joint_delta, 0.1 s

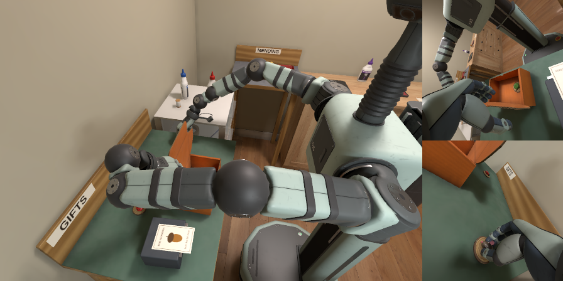R joints 100 33 31 62 -4 -30 -77, 631 -250 20, 3 4 -100, 64 76 5, 11, tips 13 28 104, 18 51 105, 3 51 105, -11 46 103. L joints 114 17 17 50 -65 -78 -80, 558 142 207, 20 -17 -96, 69 72 2, 57, tips 13 -5 105, 18 -74 105, 4 -74 105, -10 -75 102. Torso joints 728. Base. Camera 355 496 714, 14 -73 -67, -98 -20 1

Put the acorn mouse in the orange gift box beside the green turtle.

R505501499504502500501489t501513496i499492497m500495498r500500500 L500500500500500500500501t500501500i500499500m500500500r500500500 B500500500
